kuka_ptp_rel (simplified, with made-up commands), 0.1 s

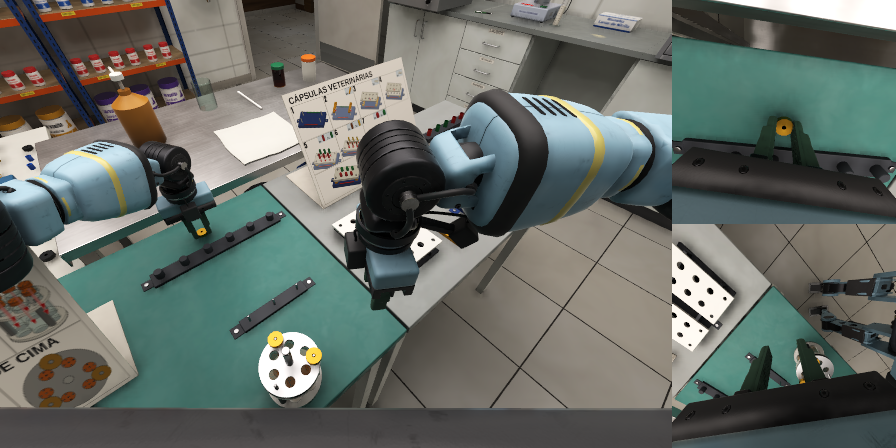R joints 107 25 -91 120 -86 89 -3, 339 -56 191, 0 0 -100, -99 -13 0, 36. L joints 91 32 -98 51 -89 72 -127, 602 337 19, 1 0 -100, 55 -83 1, 21. Torso joints 497. Base. Head 0 47. Camera 120 0 561, 68 0 -73, 0 -100 0

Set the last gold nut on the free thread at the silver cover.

L: PTP_REL {A1 1.29, A2 2.21, A3 -0.18, A4 5.32, A5 -0.57, A6 0.85, A7 2.38}
L: GRIP(0.0)
